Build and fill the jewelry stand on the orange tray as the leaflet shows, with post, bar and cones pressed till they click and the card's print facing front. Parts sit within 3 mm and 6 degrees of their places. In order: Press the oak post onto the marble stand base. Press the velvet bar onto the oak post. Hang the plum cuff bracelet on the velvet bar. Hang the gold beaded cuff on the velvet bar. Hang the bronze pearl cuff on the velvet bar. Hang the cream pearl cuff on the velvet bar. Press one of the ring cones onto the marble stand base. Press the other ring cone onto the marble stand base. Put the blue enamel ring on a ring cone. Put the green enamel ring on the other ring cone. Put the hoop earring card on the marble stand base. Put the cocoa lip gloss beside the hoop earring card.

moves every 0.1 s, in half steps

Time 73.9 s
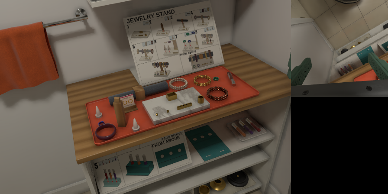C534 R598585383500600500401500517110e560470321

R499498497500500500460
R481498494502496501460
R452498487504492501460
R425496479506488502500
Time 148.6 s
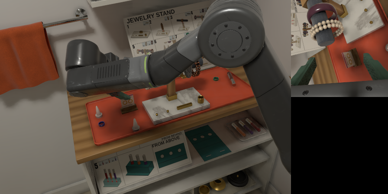C534 R473602427534573559500562422091e531536352

R465520506480510531500
R463520505480510531500
R461520504480508531500
R463520505480508531500
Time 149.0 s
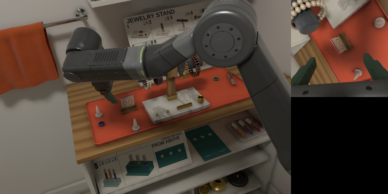C534 R463607428516589542479545413091e530538355

R463520505480508531500
R462518507482508532500
R463518505482510530500
R463518505480510529500
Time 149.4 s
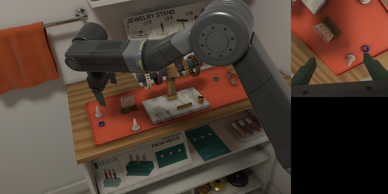C534 R454612430497596528464525410091e530539359

R463520505480508531500
R465520506480508531500
R472526504484506524500
R480532504491504516500
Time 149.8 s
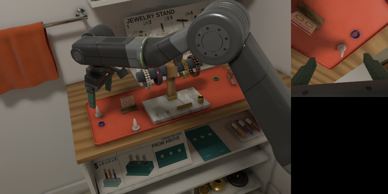C534 R447616431479596516456506411091e530541364

R489520501495502509500
R498506499
hold
hold
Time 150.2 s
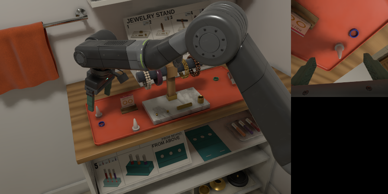C534 R445620431474596513454500411091e529542365

R500506500500500500460
R497516501500500500460
R495522503500500500460
R497520503
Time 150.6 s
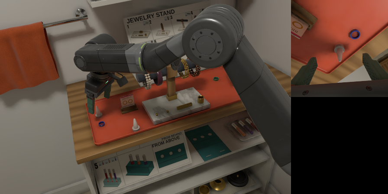C534 R444624432474596513454500411077e528543366

R497518501500500500460
R496520501500500500474
R495520503
R497520503
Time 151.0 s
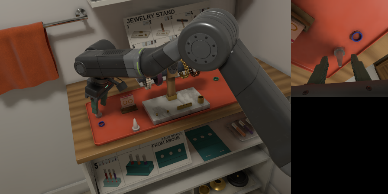C534 R443629433474596513454500411040e526546367

R497518501
R496520501
R495520503
R495520503
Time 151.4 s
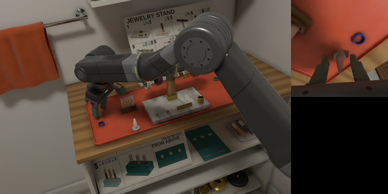C534 R442633433474596513454500411040e524548368

R496518501
R496516501
R499510502
hold
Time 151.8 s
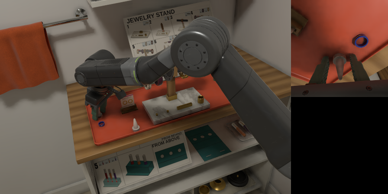C534 R441637434474596513454500411040e522550369

hold
hold
R501498498500502500476
hold
hold
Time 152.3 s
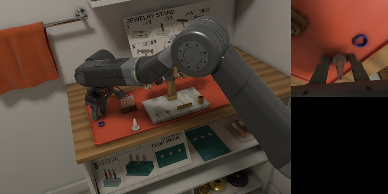C534 R441637434474596513454500411040e522550369

hold
hold
hold
hold
hold
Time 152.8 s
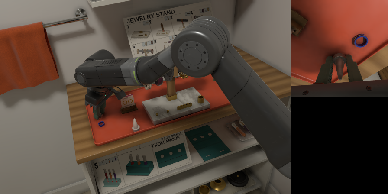C534 R441637434474596513454500411024e522550369

R511472491
R525446481500504500500
R543438463500508500500
R558446449500508500500
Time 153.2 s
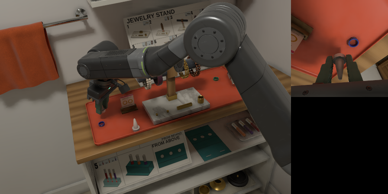C534 R447627428475596515450500413024e528542364

R569448442500510500500
R573452441500512500500
R576456444500510500500
R581464450498510499500
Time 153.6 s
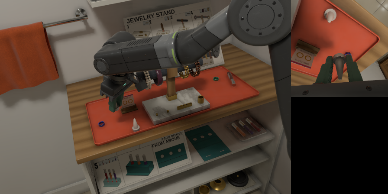C534 R463617415475595517444500417024e544529353

R590478468499510497500
R595496486501510498500
R593518510500512500500
R585534531498512499500
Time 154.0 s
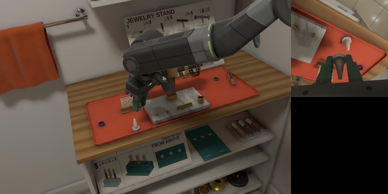C534 R484618414477595519437500423024e559522348

R572540537498510499500
R559540533501508498500
R540536521
R520530510500502500500
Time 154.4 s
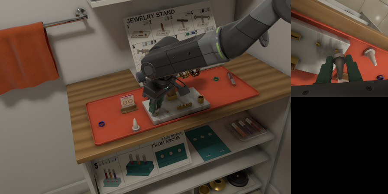C534 R494626420478596519433500426024e561522351

R509518505
hold
R503500499
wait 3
R502502501502502501500
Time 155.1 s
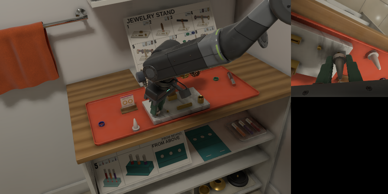C534 R495628420478596519433500426024e560522351

R502506501
R502510501
R502510501
R502508501
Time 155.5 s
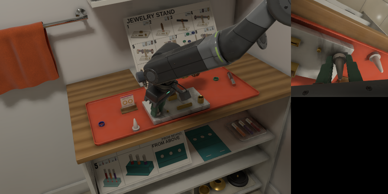C534 R495630420478596520432500427024e559522352

R503508499
hold
hold
hold
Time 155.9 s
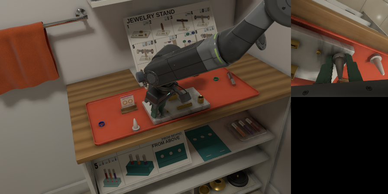C534 R495632420478595520432500427024e559523352

hold
R502506501
R502512501
R503518499
R503522499
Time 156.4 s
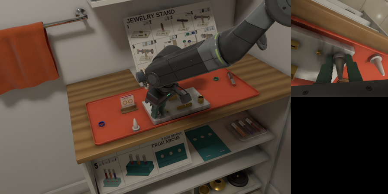C534 R495632420477595521432500426024e559523352

R500520500499500497500
hold
R502512501
R502506501
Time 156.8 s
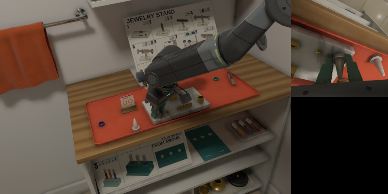C534 R495632420478595521432500426024e559523352

R502500501
R500496500
hold
R500494500
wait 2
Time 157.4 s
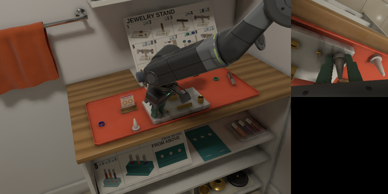C534 R495632420479596520432500426024e559523353

R502496501502500501510
R500498500502500501509
hold
R500498500500500500500
hold
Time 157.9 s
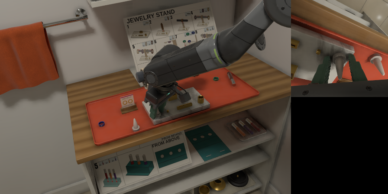C534 R495632420479596520432500426034e559523353

R503500499
hold
hold
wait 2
R508476494500500500506
